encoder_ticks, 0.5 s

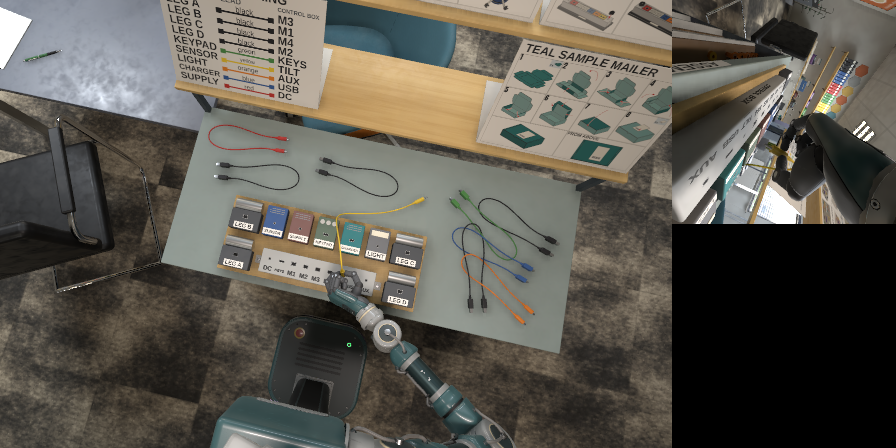R joints 1 47 -54 112 -54 -1 3, 394 -12 979, 90 25 -35, -27 96 -1, 1, tips 19 35 106, 22 56 108, 6 46 62, -11 43 55, -22 42 51. Torso joints 915. Base. Camera 325 -21 2155, 16 4 -99, 22 -97 -1
2055,2580,1429,3325,1437,2034,2080,1,19,35,106,22,56,108,6,46,62,-11,43,55,-22,42,51,915,0,0,2048

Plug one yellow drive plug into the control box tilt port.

2055,2579,1426,3327,1437,2031,2079,0,23,46,100,21,45,101,6,46,63,-10,43,55,-22,42,50,915,0,0,2048
